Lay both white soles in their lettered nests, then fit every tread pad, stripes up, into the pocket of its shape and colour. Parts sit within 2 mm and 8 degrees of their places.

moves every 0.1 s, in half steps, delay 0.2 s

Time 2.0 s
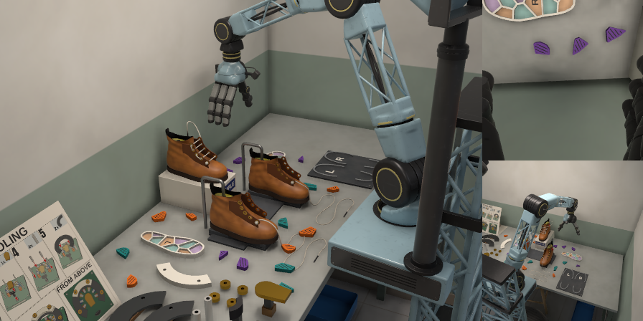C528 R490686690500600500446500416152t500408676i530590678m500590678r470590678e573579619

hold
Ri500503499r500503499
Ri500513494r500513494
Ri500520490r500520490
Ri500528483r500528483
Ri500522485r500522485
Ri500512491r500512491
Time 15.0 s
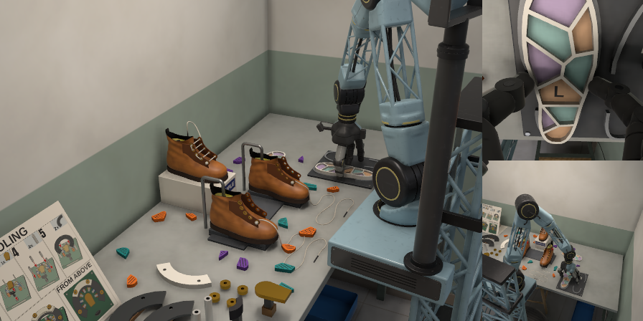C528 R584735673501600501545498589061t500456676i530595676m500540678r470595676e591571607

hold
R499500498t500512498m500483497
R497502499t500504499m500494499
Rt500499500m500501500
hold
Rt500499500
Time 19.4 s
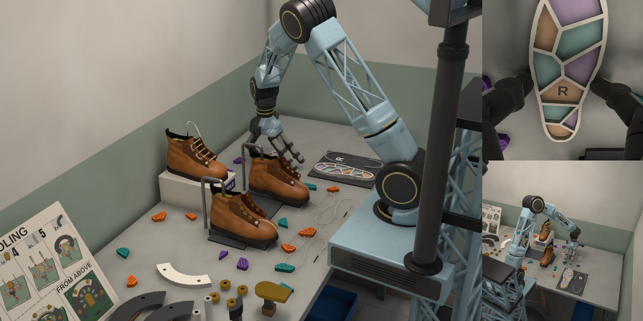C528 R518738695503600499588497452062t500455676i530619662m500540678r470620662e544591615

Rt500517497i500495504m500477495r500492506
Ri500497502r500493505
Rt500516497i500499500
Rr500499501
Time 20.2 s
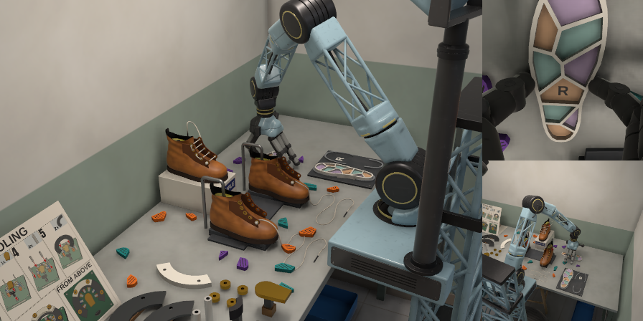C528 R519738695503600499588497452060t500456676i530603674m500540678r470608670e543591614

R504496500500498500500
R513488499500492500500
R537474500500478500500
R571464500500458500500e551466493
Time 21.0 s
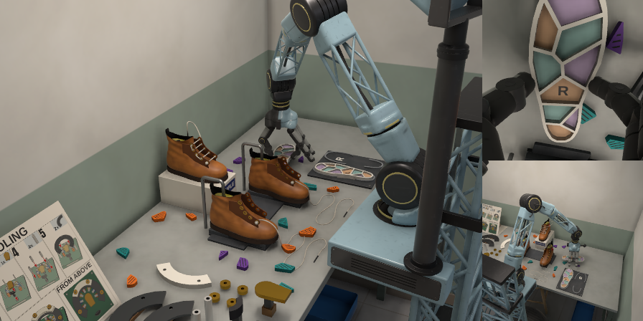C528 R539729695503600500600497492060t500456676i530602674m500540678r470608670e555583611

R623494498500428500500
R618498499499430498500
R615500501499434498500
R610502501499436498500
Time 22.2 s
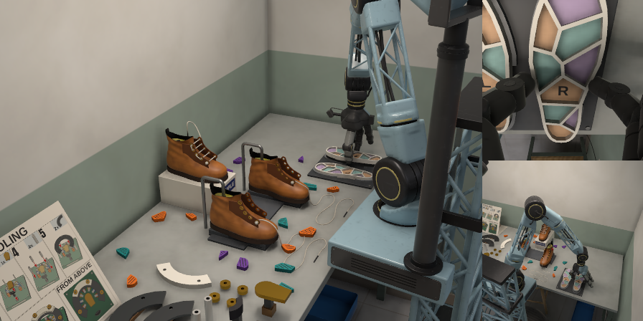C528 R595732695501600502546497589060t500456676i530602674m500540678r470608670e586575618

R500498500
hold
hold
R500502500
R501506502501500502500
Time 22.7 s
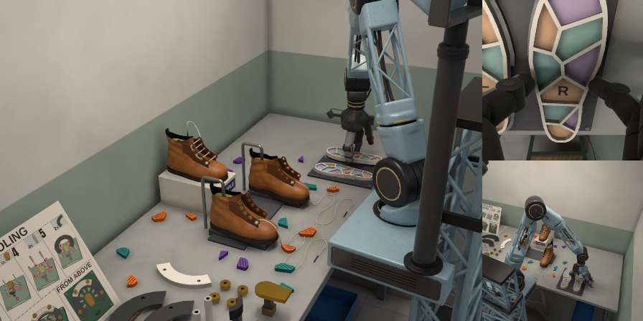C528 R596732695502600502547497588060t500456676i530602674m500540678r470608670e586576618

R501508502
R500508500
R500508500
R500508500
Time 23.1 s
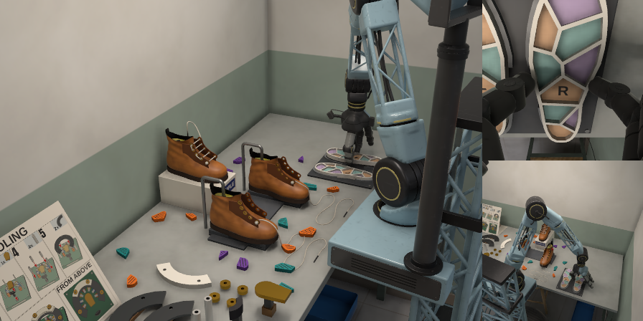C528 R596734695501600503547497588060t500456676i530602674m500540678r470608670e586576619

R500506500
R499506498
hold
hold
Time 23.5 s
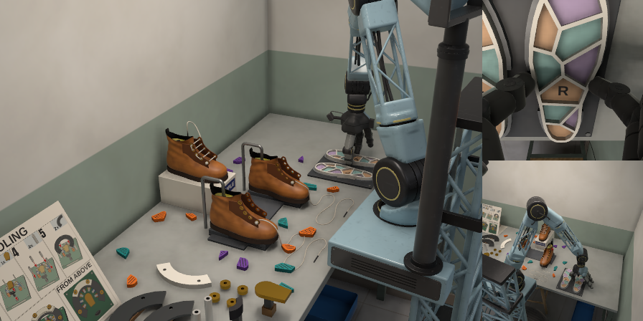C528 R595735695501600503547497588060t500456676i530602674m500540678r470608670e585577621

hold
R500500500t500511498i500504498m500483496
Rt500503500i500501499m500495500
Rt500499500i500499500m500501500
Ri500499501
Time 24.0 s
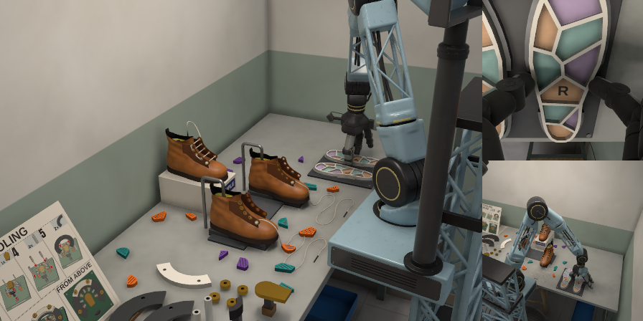C528 R596736695501600503547497588061t500456676i530604673m500541678r470608670e585577621

Rt500499500i500496502
R502498499t500499500i500497502m500500499
R502492499t500497500i500503499m500503500r500503498
R500486500t500494500i500512493m500506500r500508494
R498478501t500495500i500517489r500508494
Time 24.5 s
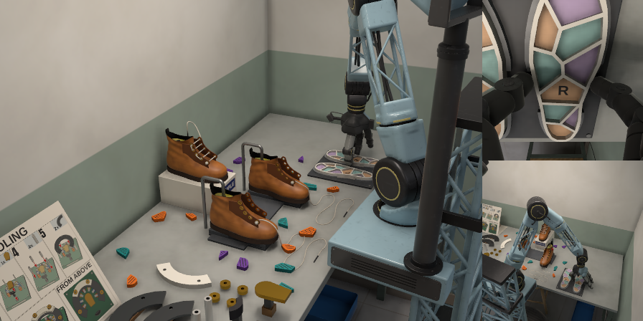C528 R596735695501600503547497588065t500454676i530600675m500543678r470608670e586576620

R500472500t500498500i500511492m500503500
R500468500i500513490r500505496
R500468500i500510492r500505496
R500476500i500508493r500505496
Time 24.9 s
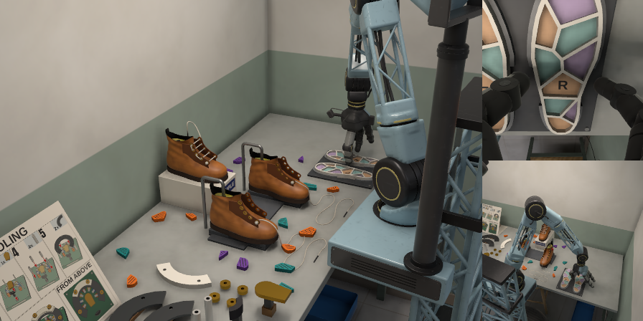C528 R596730695501600503547497588074t500450676i530615665m500548678r470614666e587575616

R500484500r500505496
Rr500505496
Ri500503497r500505496
Ri500504496r500505496
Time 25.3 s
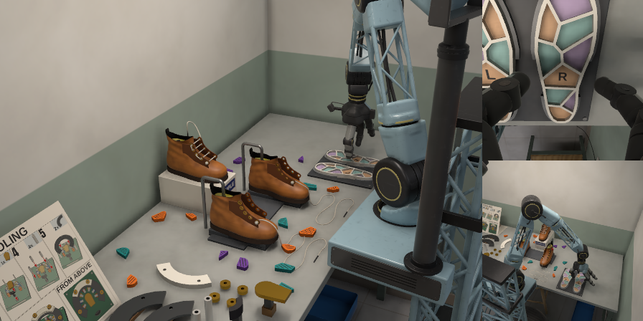C528 R596726695501600503547497588074t500450676i530622660m500548678r470617664e588573613

Rr500505495
Rr500504496
Rt500494502m500506502r500504496
Rt500480504i500505496m500520503r500503497
Rt500464502m500528502
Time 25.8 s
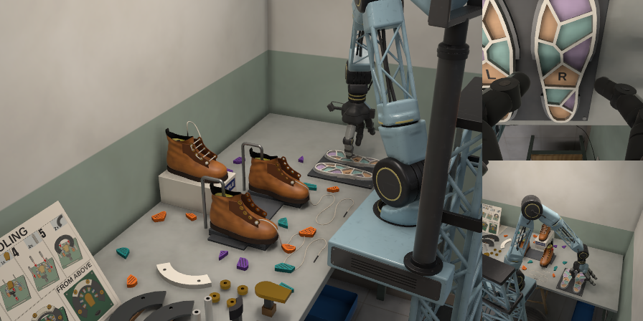C528 R596726695501600503547497588076t500449676i530622660m500549678r470620661e588573613

Rt500464498i500503497m500535498
Rt500477497m500525497r500503497
Rm500515497r500503497
Rt500493498r500503497
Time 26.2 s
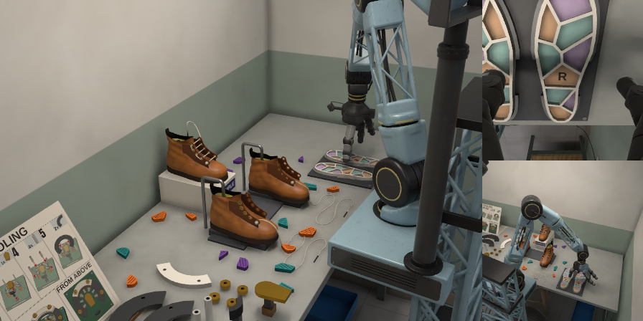C528 R596726695501600503547497588149t500413678i530625656m500585679r470619662e588573613

Rr500503497
R500498500t500499499m500498500r500507494
R495490496500496500500t500505500m500495500r500508493
R484476488500492500500t500509500m500491500
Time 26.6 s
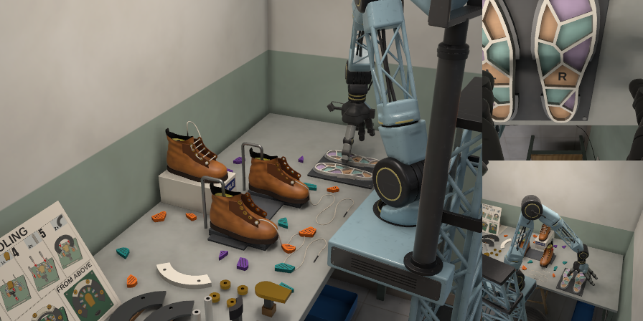C528 R596726695501600503547497588152t500408676i530625656m500590678r470617664e588573613

R461458471500484500500t500510500m500490500
R438440454500472500500t500510499m500490499
R417424441500462500500t500509499m500490499
R405414431500458500500t500507500m500490500
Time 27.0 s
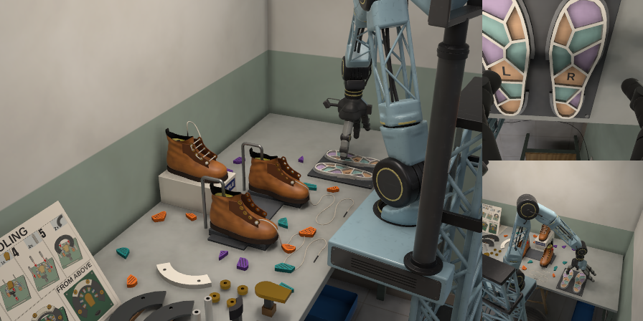C528 R588718690501600503535497593135t500419676i530625656m500578678r470621660e591570603

R400406427498456501500t500506500m500489500
R400402427498454501500t500506500m500489501
R400400427498454501500t500507499m500488500
R398402426497454499500t500508499m500489500
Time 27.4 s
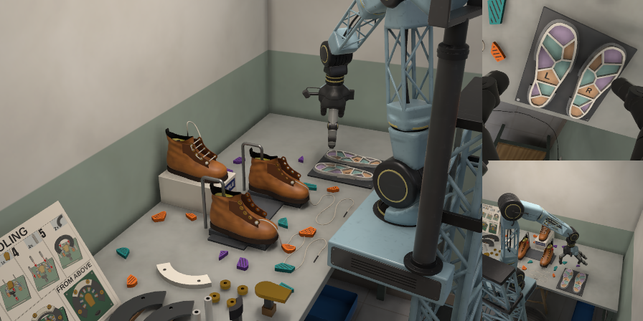C528 R568699675500600504504496600114t500427676i530625656m500565678r470622660e603565583

R399410428497454499500t500508500m500489500
R399420428498456501500t500508500m500489500
R399436428498456501500t500509500m500488495
R399450425498454501500t500509500m500488490
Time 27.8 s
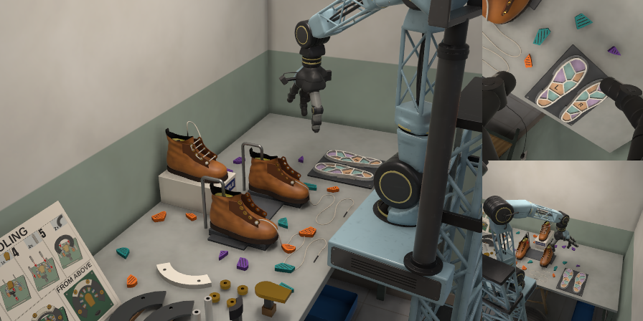C528 R547680660499600504472496596093t500435676i530625656m500551678r470622660e611565573

R399472428498454501500t500510500m500489485
R399486428498454501500t500510500m500490487
R397496429498454501500t500509499m500490492
R396502427498454501500t500510494m500496497
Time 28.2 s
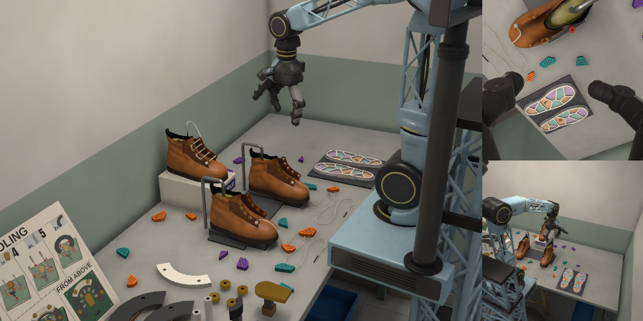C528 R526672645498600504442496581066t500446676i530625656m500536664r470622660e611565572

R398502426498454501500t500511489m500498499
R399502428498456501500t500511484m500498499
R399500428498456501500t500510487
R399500428498454501500t500509492m500499499
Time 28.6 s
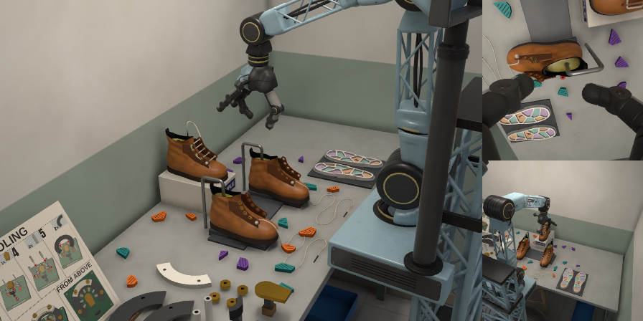C528 R505672630498600503419497558048t500460666i530625656m500531660r470622660e602565575

R399502428499454503500t500499504i500497503m500497499r500501499
R399502428499456503500t500495504i500499501m500499500r500503497
R400500427499456503500t500498499
R399502428498454501500t500503496i500501499
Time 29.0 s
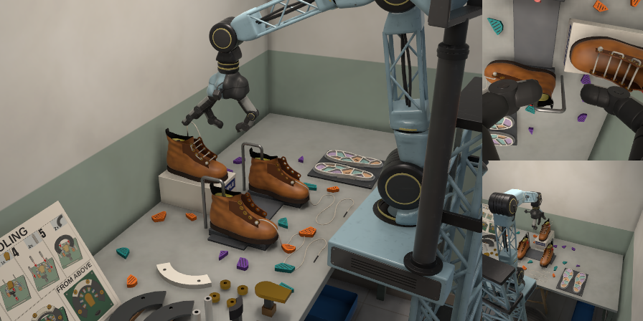C528 R484672615497600502404497528041t500464662i530624658m500528659r470621660e590566578

R399506430498454501500m500501500
R399514430498454501500t500504498
R400526427499456503500
R400542427499456503500t500502500r500505496
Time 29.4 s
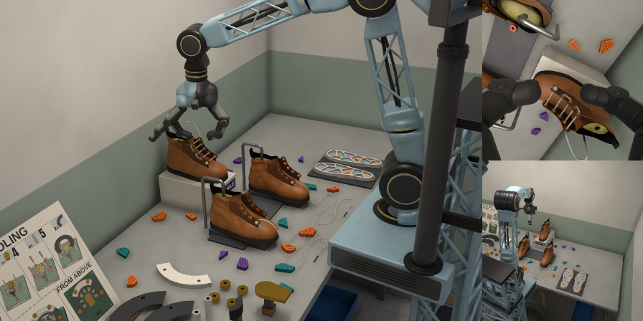C528 R463673600497600500400497495039t500466658i530625657m500529660r470621660e574570581

R399558430499456503500
R399572430499454503500
R399582430499454503500t500501500r500501499
R399590430499456503500
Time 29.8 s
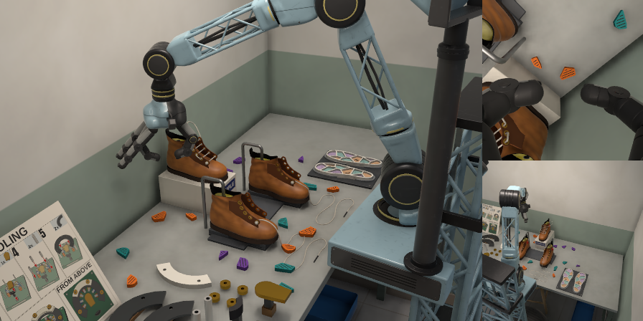C528 R442685585497600499407497463038t500468658i530625657m500529660r470625657e553577582

R402596431499458503500
R409598434499460503500e397572491
R426598449499468503500e415566490
R448596465499476503500
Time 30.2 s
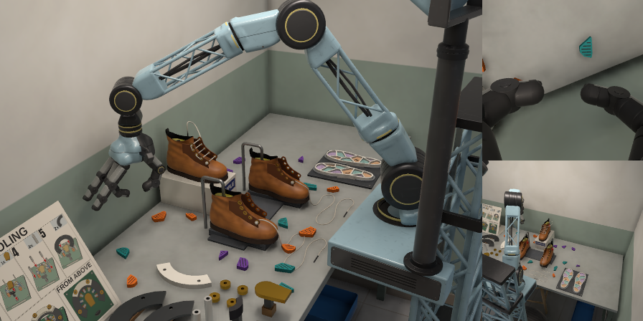C528 R422704570498600497423497436037t500468658i530625657m500529660r470625657e530592582

R473590485499488503500
R491580496499496503500
R501570502
R501558502
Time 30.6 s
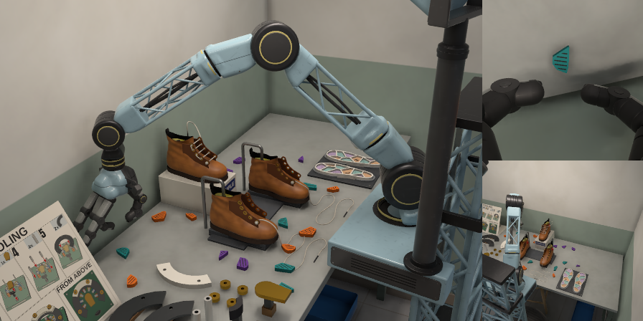C528 R414723565498600497431496428037t500468658i530625657m500529660r470625657e519602581

R499540503
R501526502
R503512501
hold
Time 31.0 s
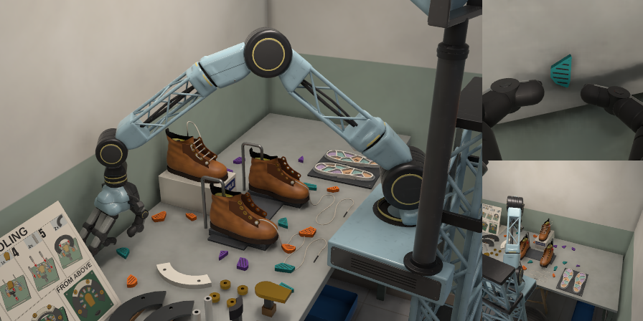C528 R414732565497600496431496428037t500468658i530625657m500529660r470625657e516605582

hold
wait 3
R500502500
hold
Re497494499
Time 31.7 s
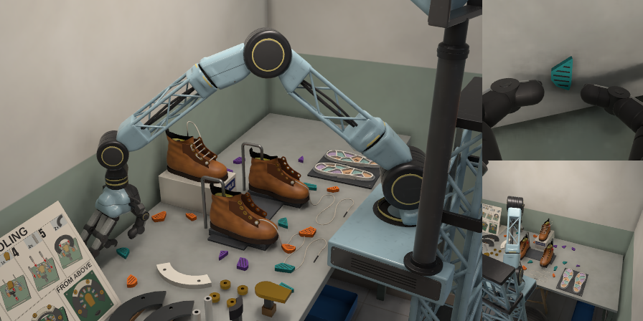C528 R415733565497600496431495428037t500468658i530625657m500529660r470625657e516605582

R501498502
Re493488499
hold
Re493488499
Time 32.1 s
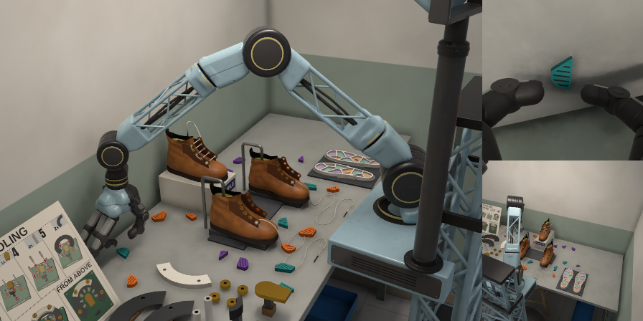C528 R415733565497600496431496428037t500468658i530625657m500529660r470625657e515604582

R500502500e491488500
Re489484501
Re489486501
Re491484500
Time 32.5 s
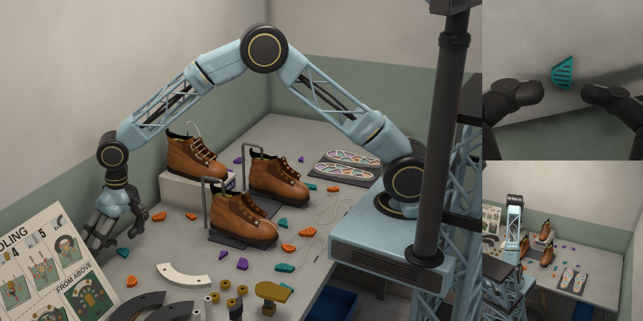C528 R414733565497600496431496428037t500468658i530625657m500529660r470625657e513601582

Re490482499
Re488482500
Re487482501
Re487482501
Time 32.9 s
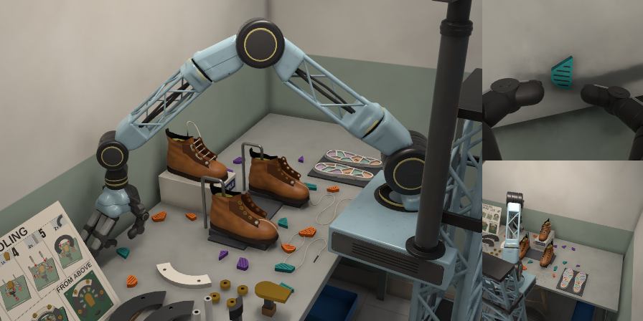C528 R414733565497600496431495428037t500468658i530625657m500529660r470625657e511598582

Re487480501
Re486480499
Re484480500
R500502500e484480500
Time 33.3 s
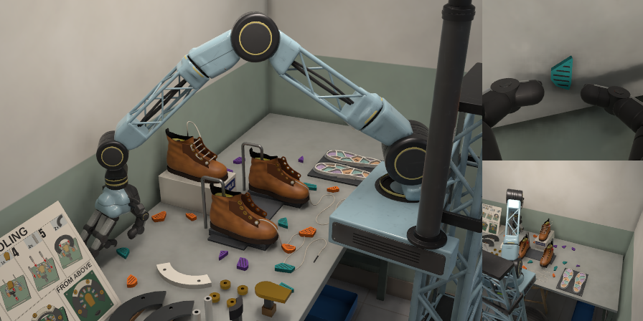C528 R414733565497600496431496428037t500468658i530625657m500529660r470625657e508594582

Re484480500
Re484480500
Re486478499
Re486480499
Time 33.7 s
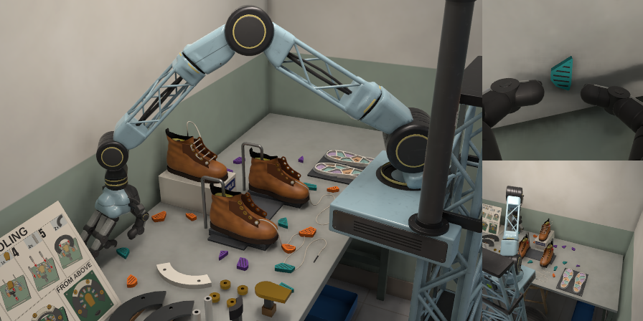C528 R414733565497600496431496428037t500468658i530625657m500529660r470625657e505590582

Re486482499
Re486482499
Re486482499
Re486482499
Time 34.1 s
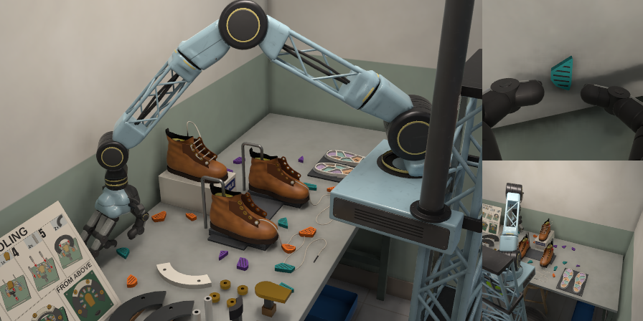C528 R414733565497600496431496428037t500468658i530625657m500529660r470625657e501586581

Re486482499
Re486484499
Re486484499
Re486484499
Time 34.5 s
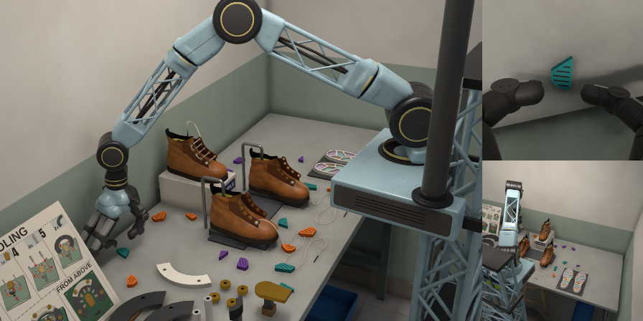C528 R414733565497600496431496428037t500468658i530625657m500529660r470625657e498583581

Re486484499
Re486484499
Re486486499
Re487486498
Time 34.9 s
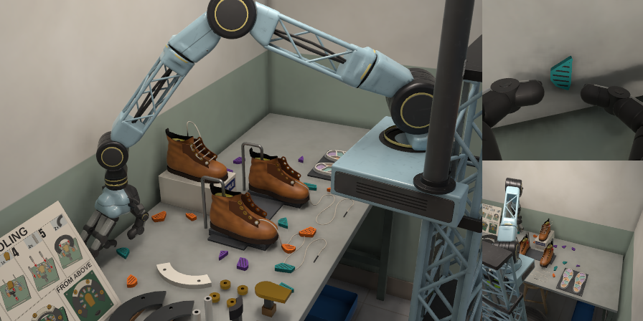C528 R415733565497600496431496428037t500468658i530625657m500529660r470625657e495580581

Re487488498
Re488486500
Re488488500
Re488488500
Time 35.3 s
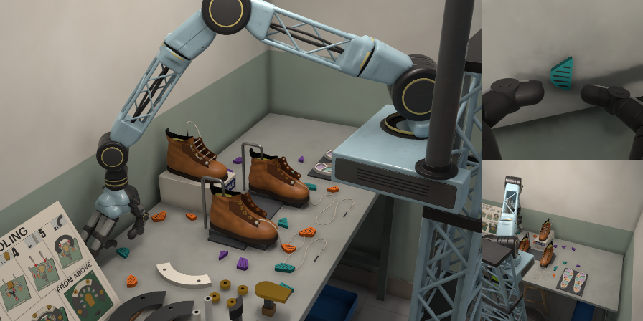C528 R415733565497600497431496428037t500468658i530625657m500529660r470625657e492577581

Re487488498
Re487488498
Re489488497
Re489490497
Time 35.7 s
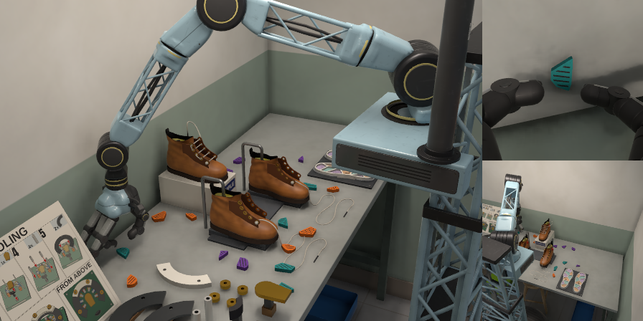C528 R415733565497600497431496428037t500468658i530625657m500529660r470625657e490575580

R500498500e490490499
Re490490499
Re492490498
Re492492498
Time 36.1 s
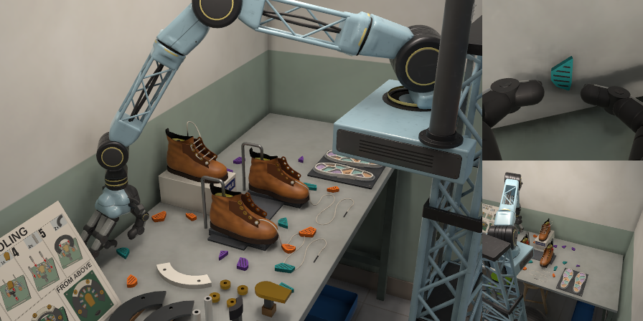C528 R414733565497600496431496428037t500468658i530625657m500529660r470625657e487573580

Re495494498
Re495494498
Re495494498
Re495492498
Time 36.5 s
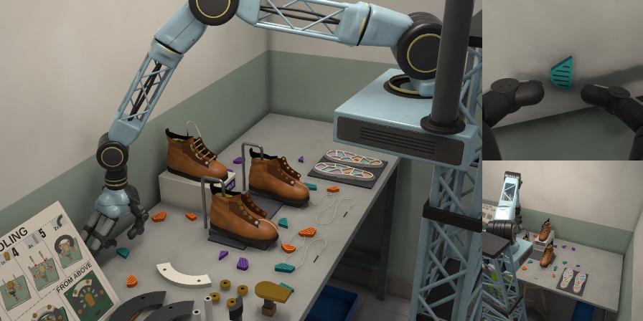C528 R415733565497600496431496428037t500468658i530625657m500529660r470625657e486572580

hold
R500498500e497496499
Re497496499
Re497494499
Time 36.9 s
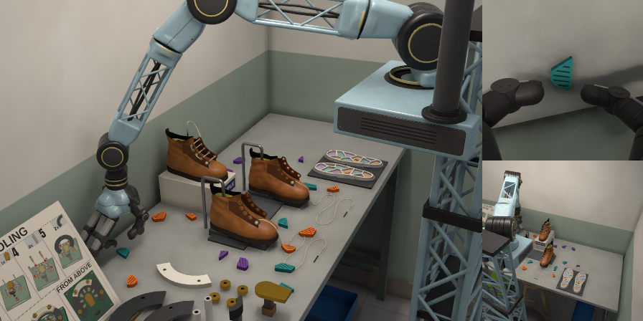C528 R415733565497600496431496428037t500468658i530625657m500529660r470625657e485571580

hold
Re499496498
hold
hold
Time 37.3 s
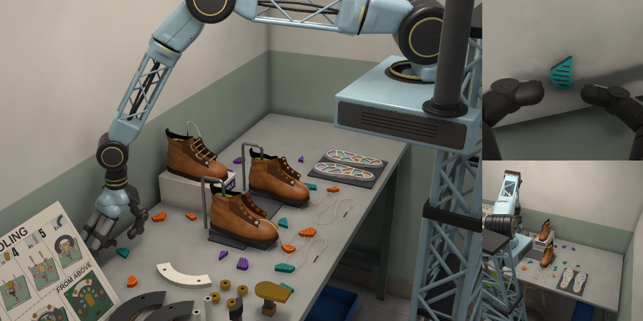C528 R415733565497600496431496428037t500468658i530625657m500529660r470625657e484570579

hold
hold
hold
R501506502
R501514502
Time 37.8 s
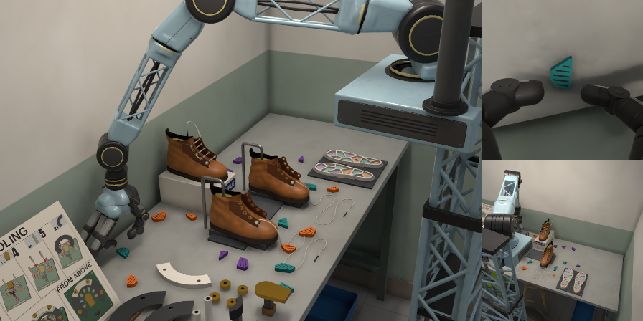C528 R414733565497600496431495428037t500468658i530625657m500529660r470625657e484570579

R501524502
R498528501
R500528500
R500520500
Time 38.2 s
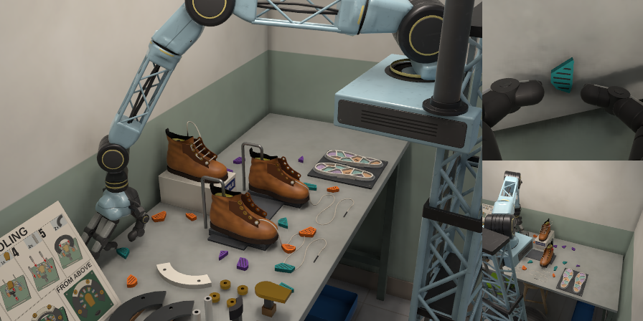C528 R415736565497600496431496428037t500468658i530625657m500529660r470625657e484574579

hold
hold
hold
hold
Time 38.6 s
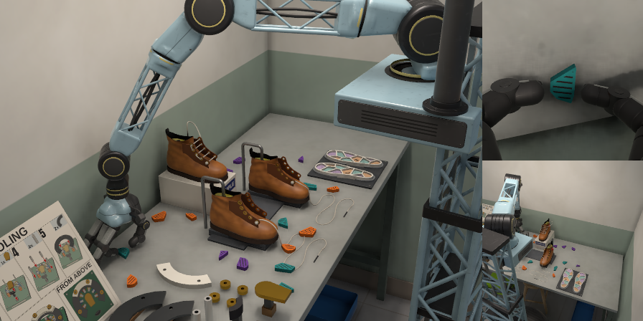C528 R414740565497600496431496428037t500468658i530625657m500529660r470625657e483577579

R500504500t500502500m500499500
R501508502t500505500m500495500
hold
Rt500504500m500495500
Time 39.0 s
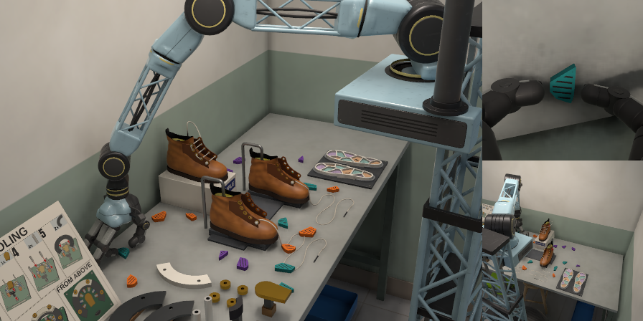C528 R415741565497600496431496428035t500470658i530625657m500528660r470625657e483578579

Rt500503500m500495500
R500500500t500503500m500495500
Rt500503500m500495500
Rt500503500m500495501
